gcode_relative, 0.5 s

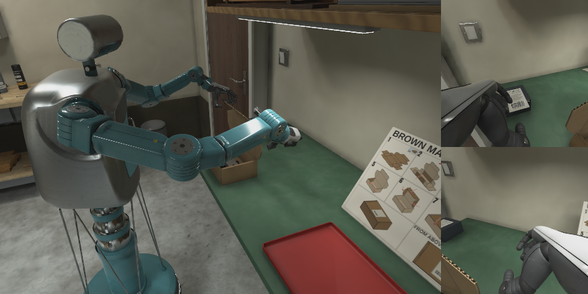R 680 -130 1011, -8 57 -82, 99 14 0, 30, tips 16 16 107, 16 78 107, 7 44 74. L 568 312 1019, 16 -55 -82, -96 -28 0, 31, tips 16 -15 107, 16 -78 107, 6 -44 75. Base. Camera 341 -1019 1496, 12 88 -46, 99 -16 -5

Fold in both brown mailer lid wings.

T1 G91 G1 X-2.9 Y7.6 Z1.6 A0.0 B0.0 C0.0 S30.2
T2 G91 G1 X24.8 Y-58.3 Z-4.9 A0.0 B0.1 C0.4 S30.4
